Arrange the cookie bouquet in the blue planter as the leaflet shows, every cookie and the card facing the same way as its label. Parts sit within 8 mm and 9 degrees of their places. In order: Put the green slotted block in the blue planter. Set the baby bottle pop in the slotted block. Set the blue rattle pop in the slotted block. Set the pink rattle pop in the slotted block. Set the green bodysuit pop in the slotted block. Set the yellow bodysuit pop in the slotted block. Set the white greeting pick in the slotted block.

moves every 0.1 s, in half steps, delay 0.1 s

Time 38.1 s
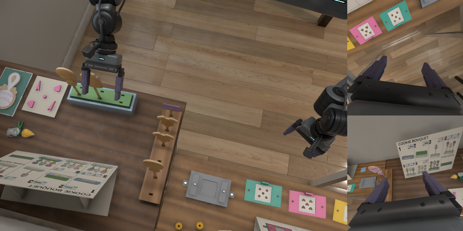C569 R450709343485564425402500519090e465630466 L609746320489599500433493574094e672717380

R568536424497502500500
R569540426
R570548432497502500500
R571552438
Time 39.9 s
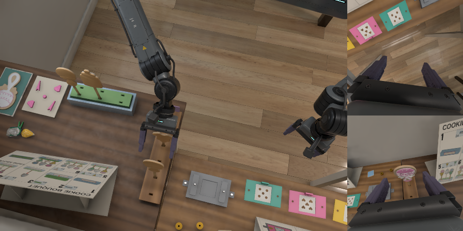C569 R488741306483560422402500522090e462660416 L609746320489599500433493574094e672717380

R493526465
R496514482
hold
R500500500
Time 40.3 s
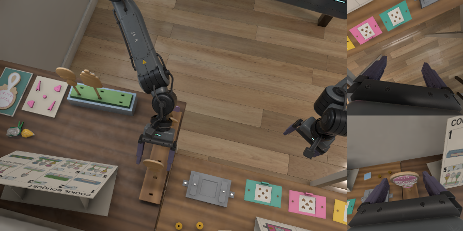C569 R487745300483560422402500521090e464663412 L609746320489599500433493574094e672717380

R500500500500502500472
hold
R500500500
hold
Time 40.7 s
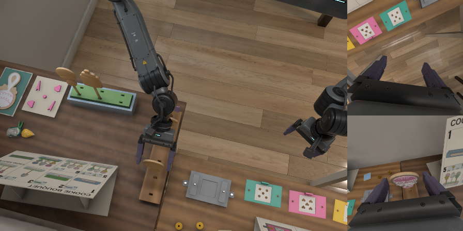C569 R487745300482560422403500522083e464663411 L609746320489599500433493574094e672717380

hold
hold
hold
hold
R498480493503500500492
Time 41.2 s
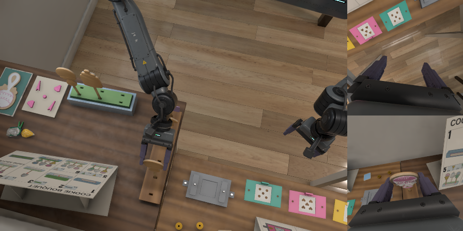C569 R487745300482560422403500522067e464663411 L609746320489599500433493574094e672717380

R497456488506500499500
R497436488506500499500
R496434499
R482456531503500500500
